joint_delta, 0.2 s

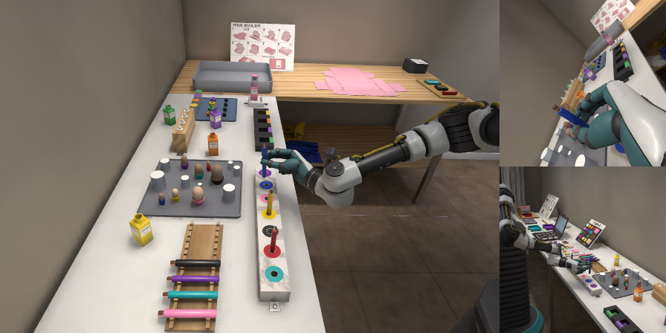R joints -26 65 101 139 59 22, 408 -613 144, 98 -17 -7, -17 -99 1, 8, tips 15 35 124, 24 58 125, 7 58 125, -10 43 56, -22 42 51. Torso joints 375. Base. Camera 479 109 620, -3 -82 -57, -100 1 3

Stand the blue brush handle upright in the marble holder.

R498459454412458588492t501510497i499496499m500495498r500499500l501500501 B500500500
